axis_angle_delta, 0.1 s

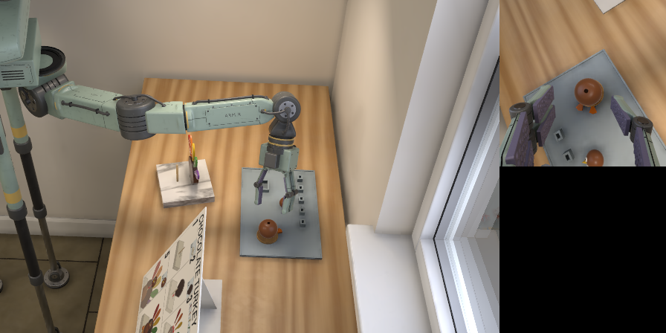R 787 -414 111, -15 -45 -88, -77 61 -19, 70. Base. Camera 467 -1567 1377, 16 70 -69, 98 -17 5

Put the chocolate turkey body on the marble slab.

position: -0.5 -0.3 -1.6; rotation: 0.00 0.00 1.00 4.6
